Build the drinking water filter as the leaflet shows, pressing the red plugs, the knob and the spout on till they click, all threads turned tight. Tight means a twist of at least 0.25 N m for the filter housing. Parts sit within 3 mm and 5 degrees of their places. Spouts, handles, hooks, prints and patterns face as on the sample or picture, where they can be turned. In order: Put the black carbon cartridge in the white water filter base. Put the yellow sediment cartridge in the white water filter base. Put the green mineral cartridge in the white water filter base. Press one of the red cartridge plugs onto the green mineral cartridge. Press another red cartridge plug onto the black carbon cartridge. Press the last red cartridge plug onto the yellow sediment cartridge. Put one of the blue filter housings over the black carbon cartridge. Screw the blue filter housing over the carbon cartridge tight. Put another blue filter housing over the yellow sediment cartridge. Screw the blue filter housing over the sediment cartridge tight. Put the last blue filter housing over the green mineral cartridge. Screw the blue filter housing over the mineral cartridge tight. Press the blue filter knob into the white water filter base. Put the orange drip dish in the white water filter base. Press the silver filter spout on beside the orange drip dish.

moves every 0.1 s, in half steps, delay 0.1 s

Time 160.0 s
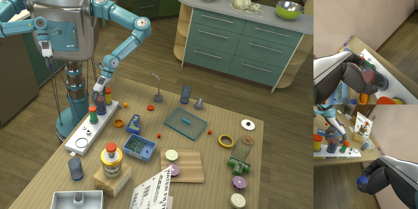C543 R374715542500600500526500403022t515525624i521563625m504562625e295673555 L443747518499600500543500590064t516493624i521414625m504413626e498671589

hold
L500472500t500504500i500495500m500496500
L506444499
L533440503498496499500
L562454505501490498500
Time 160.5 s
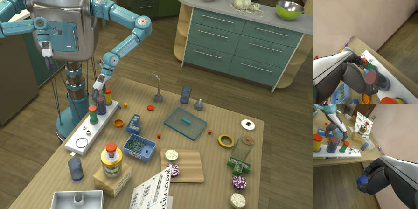C543 R374715542500600500526500403022t515525624i521563625m504562625e295673555 L443742518500600500543500590070t515496625i521410625m504411626e499669591

L578472504500480500500
L580488504500470500500
L588498507500464500500
L595498508500462500500
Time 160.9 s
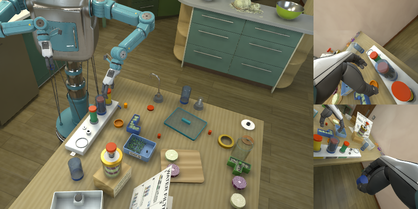C543 R374715542500600500526500403022t515525624i521563625m504562625e295673555 L458735519500600500530500595072t515497624i521409625m504410626e503666600

L603500507501464498500
L608502508501464498500
L607502509500466500500
L606502514500466500500
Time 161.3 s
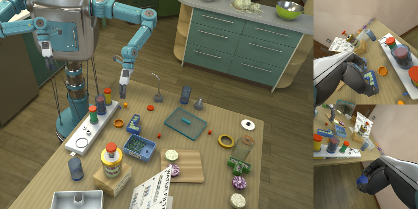C543 R374715542500600500526500403022t515525624i521563625m504562625e295673555 L480735520500600500503500600072t515497624i521409625m504410626e506666609

L606502519500464500500
L607502522500464497500
L604502525500464497500
L604502530500464500500
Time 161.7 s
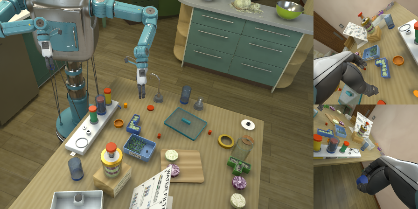C543 R374715542500600500526500403022t515525624i521563625m504562625e295673555 L505735525500600500474500597072t515497624i521409625m504410626e508665618

L603502534500464500500
L599504539500464500500
L598502543501464498500
L597502548501464498500
